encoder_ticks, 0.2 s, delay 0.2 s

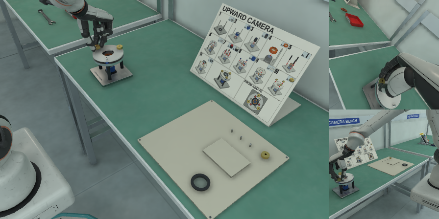R joints -39 19 106 -32 25 30, 569 400 125, -1 0 -100, 92 40 -1, 16, tips 20 46 177, 34 83 178, 8 85 178, -15 60 81, -31 58 74. Torso joints 503. Camera 101 -565 720, 48 56 -68, 76 -65 0
1600,2264,3250,1689,2332,2393,16,20,46,177,34,83,178,8,85,178,-15,60,81,-31,58,74,503

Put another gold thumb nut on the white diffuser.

1520,2306,3187,1389,2595,2832,1,24,53,175,33,80,177,8,81,177,-14,59,81,-30,58,75,503
